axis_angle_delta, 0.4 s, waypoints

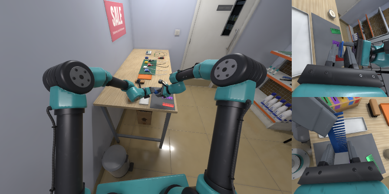R 678 -173 99, 45 64 -62, 89 -32 32, 37. L 671 -113 138, 60 -72 -33, -45 -65 61, 24. Camera 53 -8 626, 74 -7 -67, -9 -100 0

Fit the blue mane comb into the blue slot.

right position: 0.0 0.0 0.0; gripper: 0.0
left position: 1.8 -1.2 0.2; rotation: 0.24 -0.11 0.96 0.2; gripper: 2.4
